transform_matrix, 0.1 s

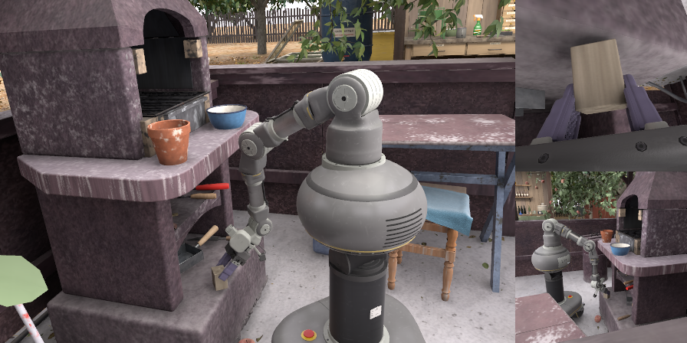R 420 262 65, 10 70 -70, -99 14 0, 49. Camera -798 698 918, 84 -42 -35, -46 -88 -6
matrix: -0.103 -0.990 0.101 0.420 -0.697 0.144 0.702 0.262 -0.709 0.002 -0.705 0.065; gripper: 0.049

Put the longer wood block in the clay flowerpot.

matrix: -0.121 -0.985 0.120 0.417 -0.694 0.170 0.699 0.263 -0.709 0.002 -0.705 0.115; gripper: 0.039
